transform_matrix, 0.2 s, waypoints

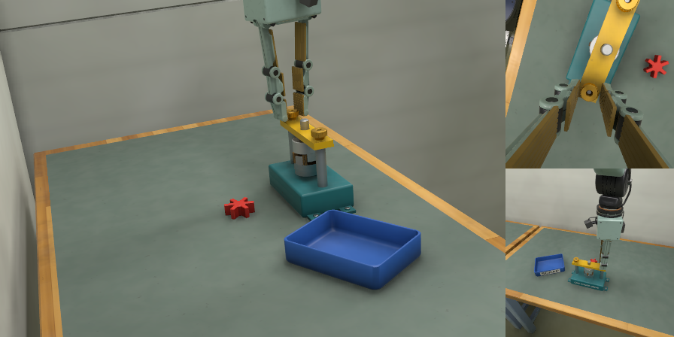R 780 -136 162, 0 0 -100, 97 23 0, 34. Camera 1197 1045 510, -25 -90 -35, -95 30 -10
matrix: -0.230 0.973 0.000 0.780 0.973 0.230 0.000 -0.136 0.000 0.000 -1.000 0.162; gripper: 0.034

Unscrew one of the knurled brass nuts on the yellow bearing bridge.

matrix: 0.143 0.990 0.000 0.780 0.990 -0.143 0.000 -0.136 0.000 0.000 -1.000 0.162
